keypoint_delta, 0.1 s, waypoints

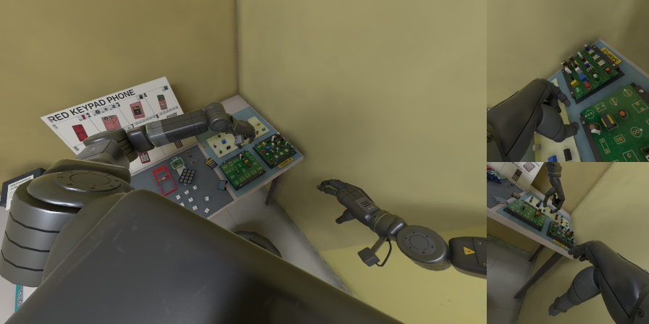R 278 518 167, -12 95 27, -37 -30 88, 96, tips 15 -12 123, 21 106 124, 4 106 125, -13 107 122, -28 104 102. L 7 557 445, 0 100 0, -82 0 -58, 21, tips 15 -22 124, 16 -72 126, 6 -44 74, -10 -40 64, -22 -39 59. Base. Head 26 57. Camera 1423, 0 85 53, 100 0 0

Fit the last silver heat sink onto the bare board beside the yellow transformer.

R499500501501499498502501500 L499503595501501501501501501t500500500i500501500m500500500r500500501l501500500 B501500499 E499499
